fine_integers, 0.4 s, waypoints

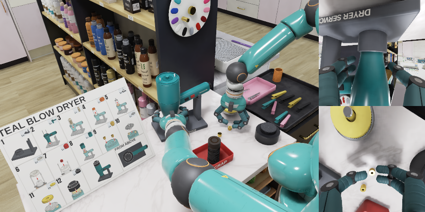R 357 -400 20, 1 0 -100, -100 -2 -1, 17, tips 0 -18 129, 12 16 130, -12 16 130. L 571 -312 85, 50 -80 -34, 85 53 1, 74, tips 0 46 145, 12 -45 147, -12 -45 147. Base. Camera 197 410 735, 40 -69 -60, -89 -45 -8
35697,-39982,2018,-22318,21956,-143,1696,0,-1778,12921,1152,1624,13036,-1151,1633,13031,57105,-31206,8466,9624,17292,-6672,7426,0,4631,14502,1151,-4471,14669,-1152,-4539,14712,0,0,0

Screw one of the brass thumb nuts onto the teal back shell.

35685,-39988,877,-22353,21930,-159,1708,0,-1789,12921,1151,1682,13049,-1152,1673,13047,57126,-31226,8481,9627,17287,-6672,7452,0,4655,14501,1152,-4509,14670,-1151,-4501,14712,-19,-11,0
